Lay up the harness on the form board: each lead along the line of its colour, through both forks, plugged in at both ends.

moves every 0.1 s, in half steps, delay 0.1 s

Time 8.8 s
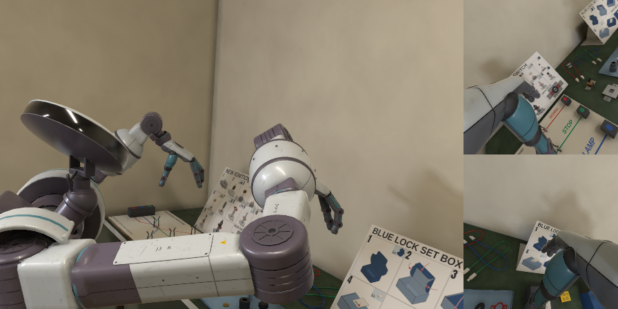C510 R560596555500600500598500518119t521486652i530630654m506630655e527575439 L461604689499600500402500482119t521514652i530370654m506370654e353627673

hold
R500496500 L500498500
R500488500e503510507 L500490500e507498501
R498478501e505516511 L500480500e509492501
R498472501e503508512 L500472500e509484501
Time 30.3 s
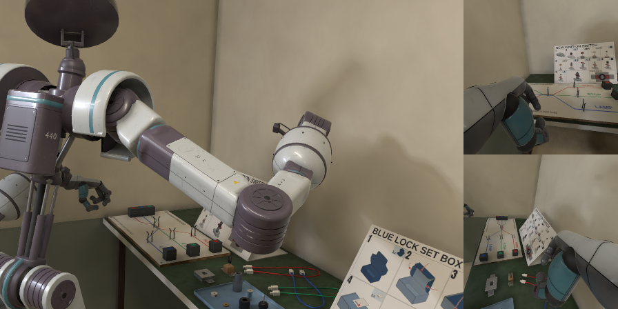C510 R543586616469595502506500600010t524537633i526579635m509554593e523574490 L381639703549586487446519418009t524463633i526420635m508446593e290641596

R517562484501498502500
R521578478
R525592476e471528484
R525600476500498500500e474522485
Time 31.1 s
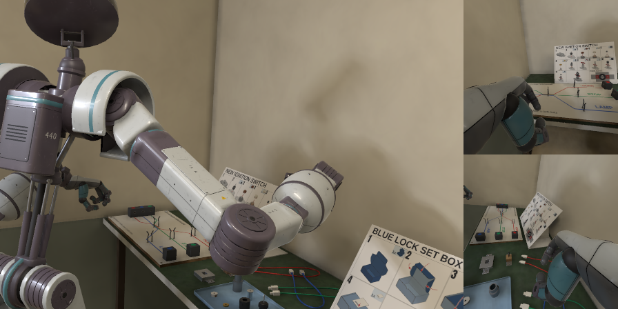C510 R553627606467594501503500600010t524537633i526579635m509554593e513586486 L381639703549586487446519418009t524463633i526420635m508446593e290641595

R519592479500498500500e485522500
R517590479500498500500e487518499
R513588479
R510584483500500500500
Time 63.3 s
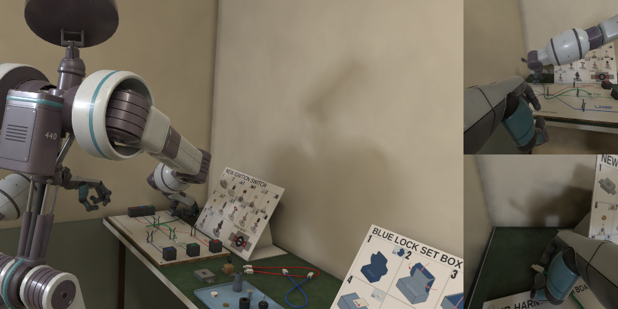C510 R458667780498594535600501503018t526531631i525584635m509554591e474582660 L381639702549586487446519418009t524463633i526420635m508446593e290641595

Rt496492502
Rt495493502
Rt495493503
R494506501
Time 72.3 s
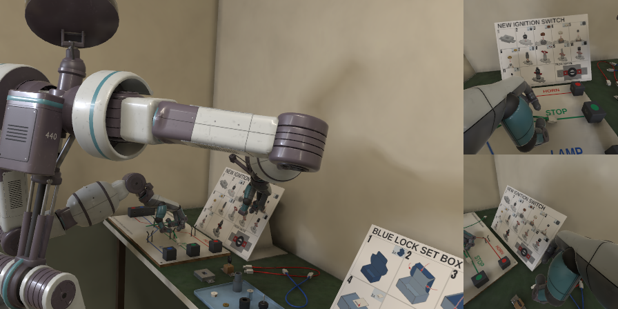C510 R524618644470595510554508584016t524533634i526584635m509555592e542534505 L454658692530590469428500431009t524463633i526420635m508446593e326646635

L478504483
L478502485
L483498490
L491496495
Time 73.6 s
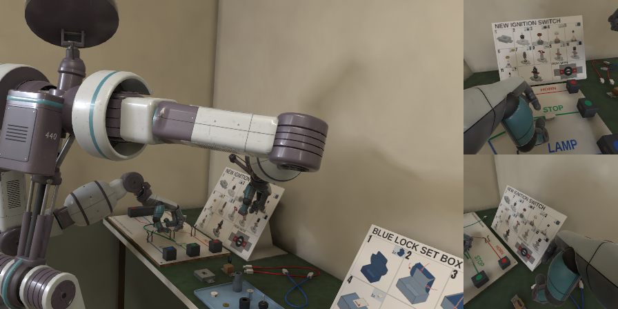C510 R524618644470595510554508584016t524533634i526584635m509555592e542534505 L455655690527590465424498435009t524463633i526420635m508446593e326645638

L508496503498510501500
L505504511502506499500
L503514516504500498500
L502520514504496498500
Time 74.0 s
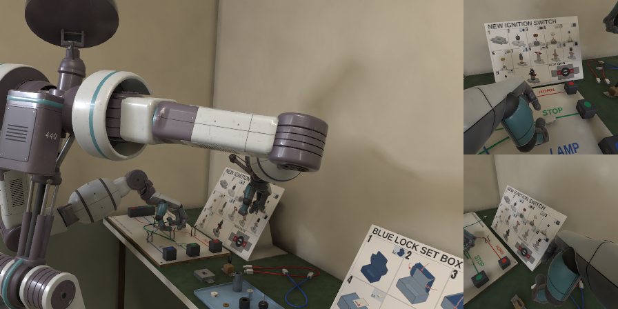C510 R524618644470595510554508584016t524533634i526584635m509555592e542534505 L456657693526590466422499438009t524463633i526420635m508446593e327645641

L502520510504496498500
L502512504
L500506500
hold
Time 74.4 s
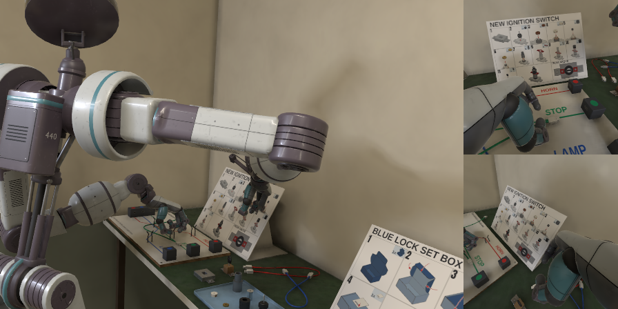C510 R524618644470595510554508584016t524533634i526584635m509555592e542534505 L456659694527591468423500437009t524463633i526420635m508446593e327645640

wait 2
L502510495m500499500
L502520490
L503526488
L505522487499502498500
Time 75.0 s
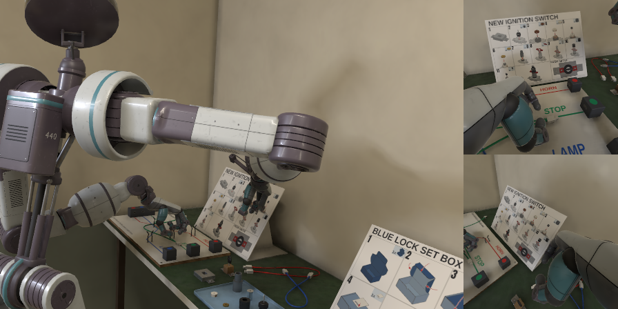C510 R524618644470595510554508584016t524533634i526584635m509555592e542534505 L456662692527591467423500437010t524463633i526420635m508445593e326646638

L509518485
L509516485500500500500
L508512488
L506510489
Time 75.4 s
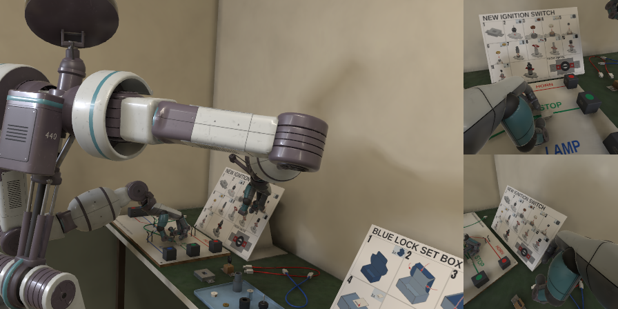C510 R524618644470595510554508584016t524533634i526584635m509555592e542534505 L458666689527591467422500437010t524463633i526420635m508445593e327646636

hold
L501502497
hold
hold
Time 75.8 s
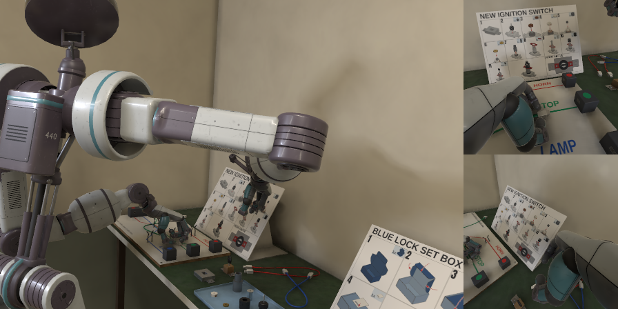C510 R524618644470595510554508584016t524533634i526584635m509555592e542534505 L459667688527591467422500437010t524463633i526420635m508445593e327647635

L503504501
L503506501
hold
hold
hold
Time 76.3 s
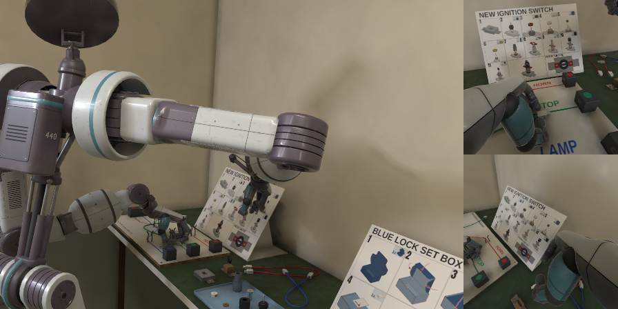C510 R524618644470595510554508584016t524533634i526584635m509555592e542534505 L459667688527591467422500437010t524463633i526420635m508445593e327647635

L503504501
L503506501
L503506501
hold
Lt499500501
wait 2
L504504498
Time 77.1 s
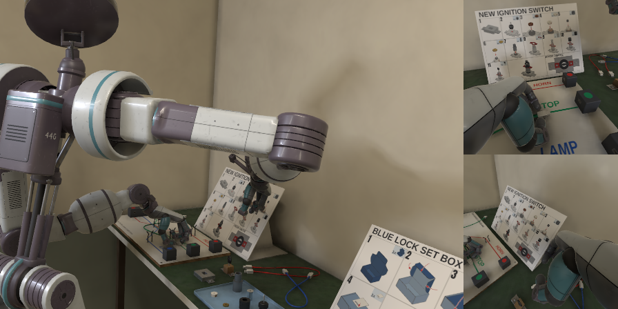C510 R524618644470595510554508584016t524533634i526584635m509555592e542534505 L459668688527591467422500437010t525463633i526420635m508445593e328646635

L503502497
Lt499500501
Lt499500501
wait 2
L502504499t500498500i500503500
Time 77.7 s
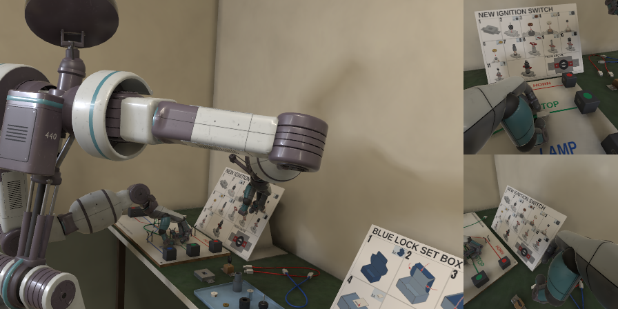C510 R524618644470595510554508584016t524533634i526584635m509555592e542534505 L459667688527591467422500437009t524463633i526420635m508445593e328647635

L502506499t500496500i500505500
hold
Li501505500
Li501505500
Lt500498500i501505500
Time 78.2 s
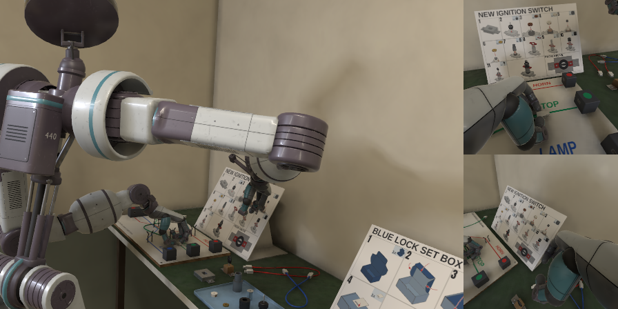C510 R524618644470595510554508584016t524533634i526584635m509555592e542534505 L460667688527591467422500437003t525459633i527427636m508445593e328647635

Lt500501500i500501499
Lt500498499i500502498m500501498
Lt500496498i500504497m500501496
Lt500495498i501505497
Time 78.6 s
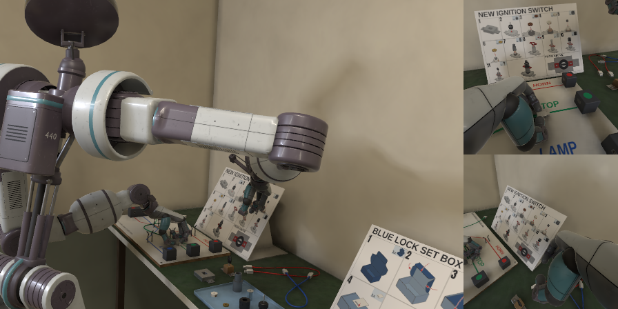C510 R524618644470595510554508584016t524533634i526584635m509555592e542534505 L460668688527591467422500437002t525459632i527428635m508446592e328647635

Lt500494499i501506498m500500496
Lt500494499m500500496
Lm500500496
Li501506497m500500496
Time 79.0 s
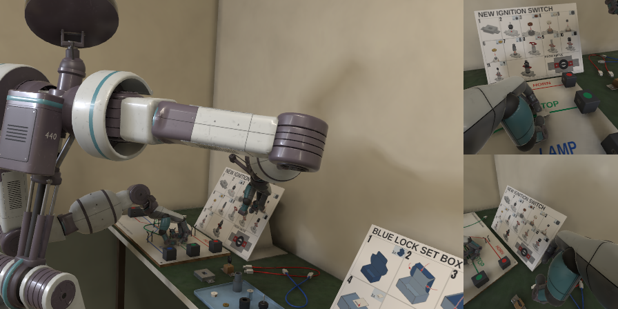C510 R524618644470595510554508584016t524533634i526584635m509555592e542534505 L460668688527591467422500437001t525458632i527429635m508446587e328647635

Lm500500496
hold
Lm500500496
hold
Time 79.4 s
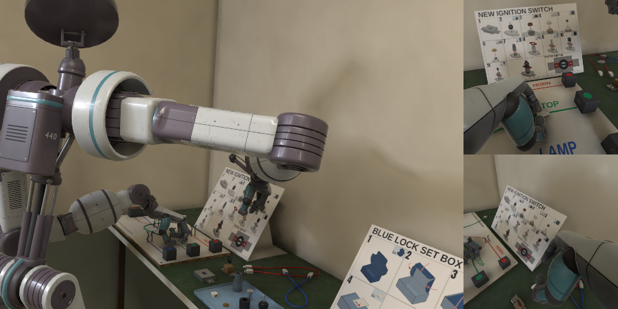C510 R524618644470595510554508584016t524533634i526584635m509555592e542534505 L460668688527591467422500437001t525458632i527429635m508446582e328647635

hold
L503492497t501489496i502511495m500499500
L504482494t501483493i503516491
L510476489t502485493i503515491m500499500
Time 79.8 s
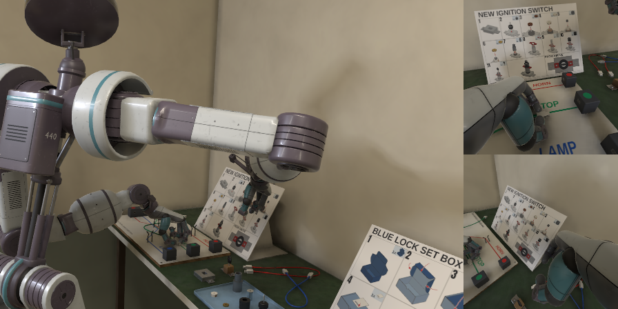C510 R524618644470595510554508584016t524533634i526584635m509555592e542534505 L460666687527591467422500437000t524458632i527429635m508445580e328647635

L514478483t501488495i501513493m500499498
L519482474500502500500t501493497i499509496e506496508
L523486468i501509495e499492522
L525494467t502491497i501510495e504496514
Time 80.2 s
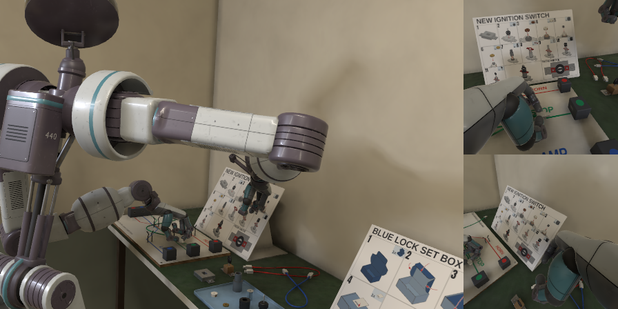C510 R524618644470595510554508584016t524533634i526584635m509555592e542534505 L464662682526591467422500438001t524457633i528429636m508444578e330646637

L525504467e512502497
L522506471t502492497i502509495e509502496
L517504478e502498504
L508504488
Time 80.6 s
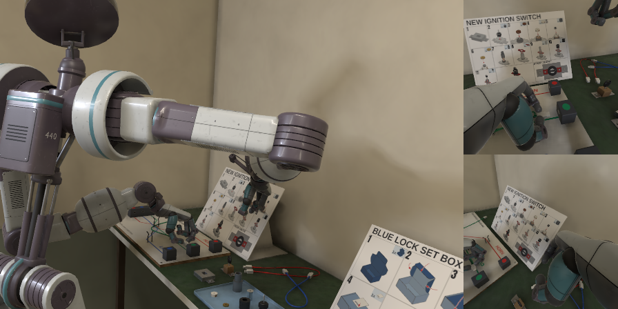C510 R524618644470595510554508584016t524533634i526584635m509555592e542534505 L468663676526591467422500438001t524458633i527429636m508444578e331646637

hold
hold
hold
hold
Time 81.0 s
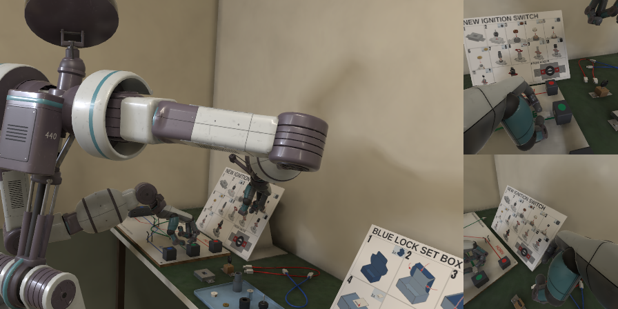C510 R524618644470595510554508584016t524533634i526584635m509555592e542534505 L469663675527591467422500438001t524458633i528429636m508444578e331646637

hold
hold
hold
L502502499
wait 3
L503498497500502500500
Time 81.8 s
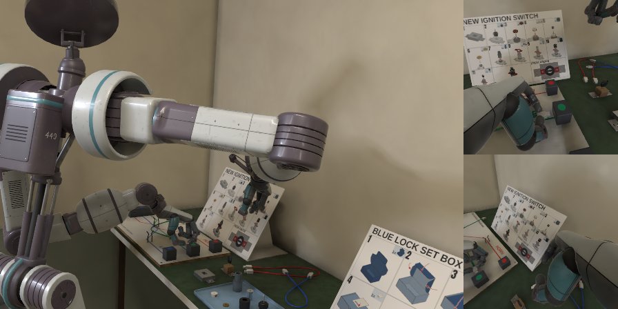C510 R524618644470595510554508584016t524533634i526584635m509555592e542534505 L469663675526591467422500438001t524458633i528429636m508444578e331646637

L506498493
L507500491
L505500491
hold
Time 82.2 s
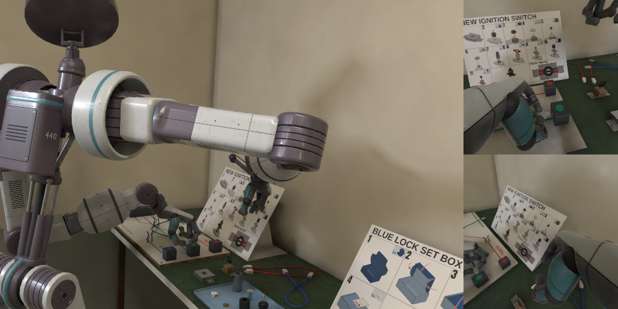C510 R524618644470595510554508584016t524533634i526584635m509555592e542534505 L470663674526591467421500438001t524458633i528429636m508444578e332646636

hold
hold
hold
hold
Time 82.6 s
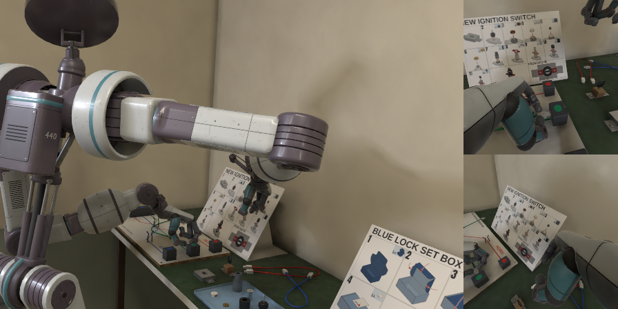C510 R524618644470595510554508584016t524533634i526584635m509555592e542534505 L470663674526591467421500438001t524458633i528429636m508444578e332646636

hold
L501500497
L502500495
L504500494
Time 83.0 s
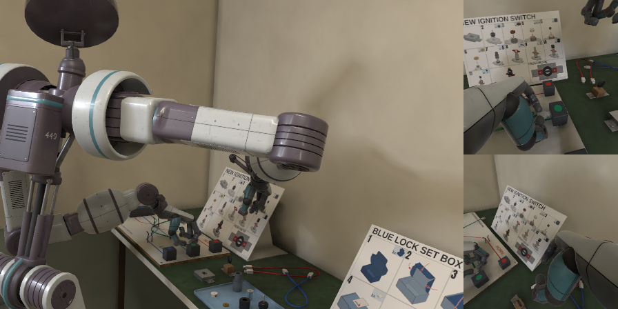C510 R524618644470595510554508584016t524533634i526584635m509555592e542534505 L471663673526591467421500438001t524458633i528429636m508444578e333646636

L504498494501500497500
L502498495504500494500
L501500493507500491500t503490496i502511494m500500501
L501500493506500489500t503488495i502512493
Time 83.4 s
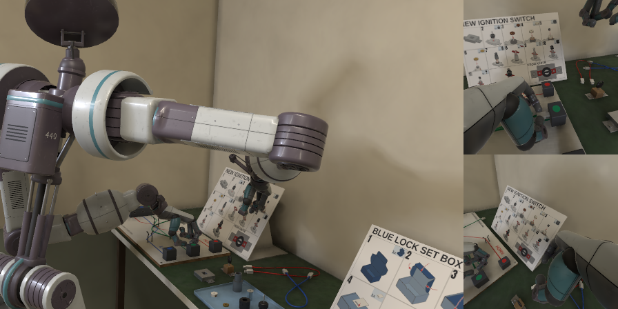C510 R524618644470595510554508584016t524533634i526584635m509555592e542534505 L471663673530590469421505438001t524457633i528429636m508444578e331647634

Lt503487494i502514492
L504500494500502500500t503485493i502516491
L506498493495502509500t504483492i504517490
L507498495489500516500t504482491i504518489e522490541
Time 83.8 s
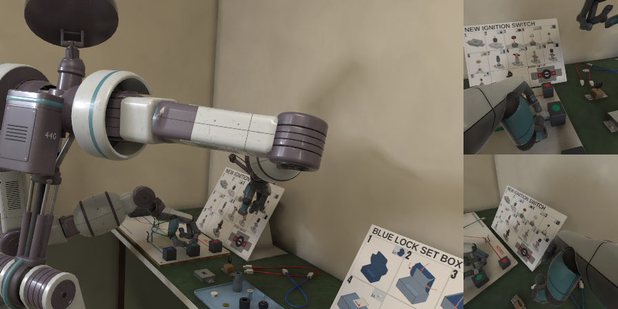C510 R524618644470595510554508584016t524533634i526584635m509555592e542534505 L471663672531590469421506439001t524457633i527429636m508444579e331647635

L508500494488500518500e521486554
L506500493490502517500e519486549
L506498493495502509500e511492526
L506498493502500499500e500498504
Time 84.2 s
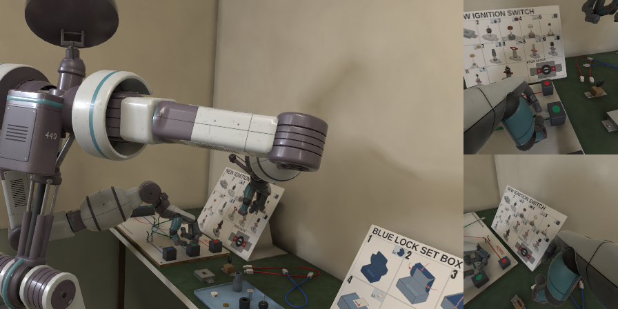C510 R524618644470595510554508584016t524533634i526584635m509555592e542534505 L471663673520591463421492439001t523457633i527429636m508444579e334644644

L503500492505500491500
L503500492508500488500
L503500492
L503500492503500497500
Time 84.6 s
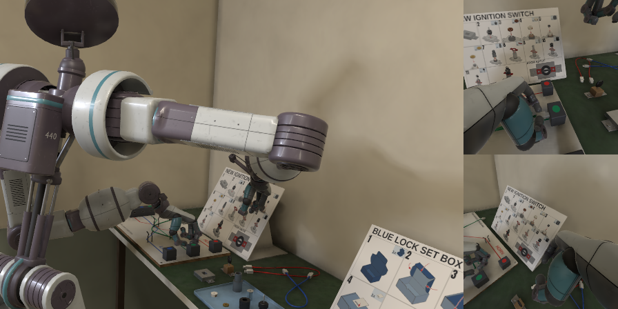C510 R524618644470595510554508584016t524533634i526584635m509555592e542534505 L471663673525591466421499439001t523457633i527428636m508444579e331644642

hold
hold
hold
L503500492504500494500
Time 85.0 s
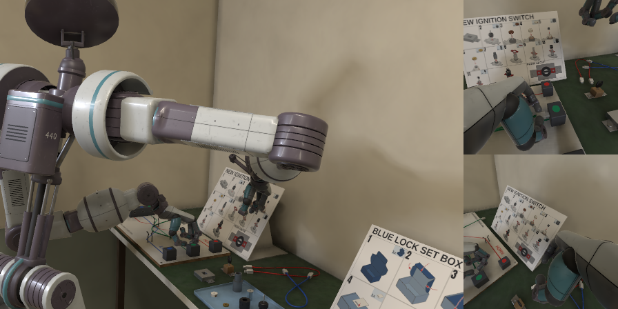C510 R524618644470595510554508584016t524533634i526584635m509555592e542534505 L471663673526591467421500439001t523457633i527429636m508444579e330645642

L503500492508500488500
L501500491509500485500
L501498491507500486500
L503500492505500491500
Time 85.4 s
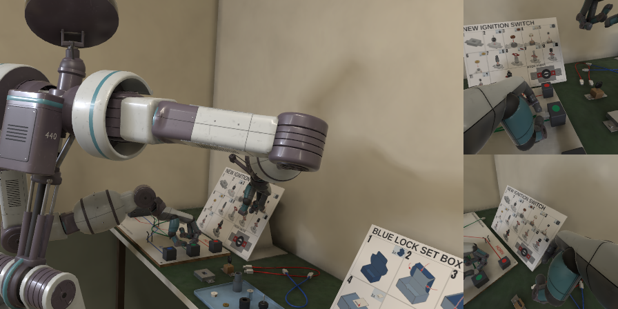C510 R524618644470595510554508584016t524533634i526584635m509555592e542534505 L471663673533590471421509439001t523457633i527428636m508444579e326645638

L503500492502500499500
L504500494495500509500
L506500493491500515500
L507500495488500518500
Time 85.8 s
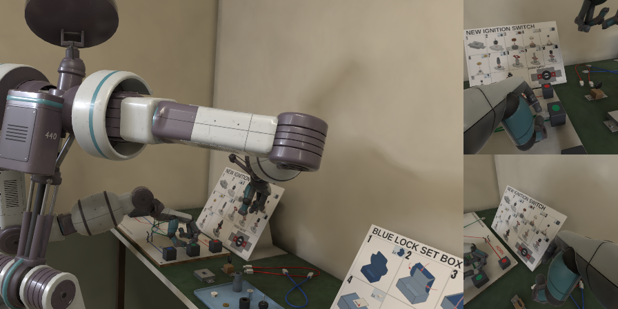C510 R524618644470595510554508584016t524533634i526584635m509555592e542534505 L471663673532590470421507439001t523457633i527429636m508444579e328645640

L507500495486500519500t506482492
L508500494488502518500
L508500492492502517500
L506498493496500511500
